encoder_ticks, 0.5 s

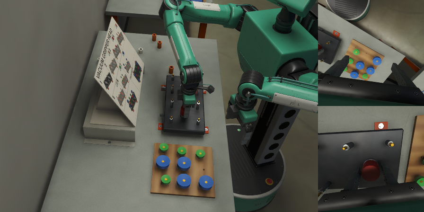R joints 103 5 -103 97 -79 77 -79, 493 95 76, 1 0 -100, 22 98 0, 53. L joints -8 120 24 120 123 -87 38, 425 381 264, 0 0 -100, 0 100 0, 110. Torso joints 581. Base. Camera 945 1016 1151, -23 -65 -72, -96 28 5
3222,2107,872,3151,1153,2921,1154,53,1957,3415,2321,3413,3444,1062,2476,110,581,0,0,2048

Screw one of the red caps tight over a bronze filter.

3236,2101,855,3148,1167,2904,1351,32,1957,3414,2320,3412,3444,1062,2475,110,581,0,0,2048
